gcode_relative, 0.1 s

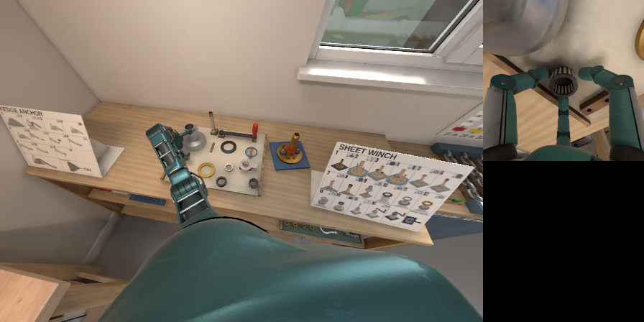R 660 109 37, 0 0 -100, -97 23 0, 52, tips 0 -34 153, 29 17 152, -30 17 153. Base. Camera 97 -24 704, 53 -19 -83, -33 -94 0

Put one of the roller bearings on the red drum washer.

G91 G1 X0.0 Y0.0 Z0.0 A0.0 B0.0 C0.0 S47.5
M100 (thumb) 0.0 2.3 -0.3
M100 (index) -1.9 -1.0 -0.1
M100 (middle) 3.3 -1.6 -0.1
